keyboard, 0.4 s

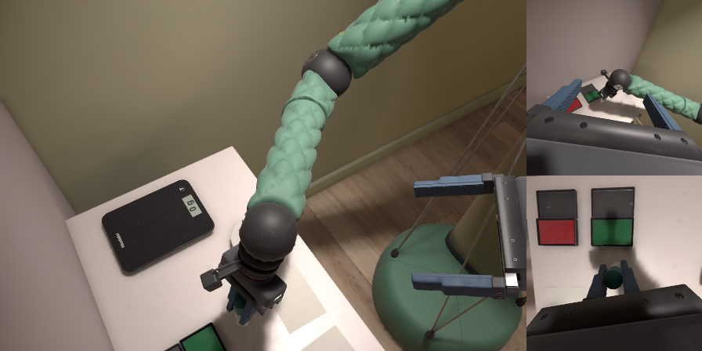R -41 752 264, -24 94 -24, -70 0 71, 24. L 182 419 237, -90 39 21, 23 0 97, 110. Camera 858, 0 80 60, 100 0 0

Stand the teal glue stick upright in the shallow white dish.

R> d9 r1 w79 e4 x4
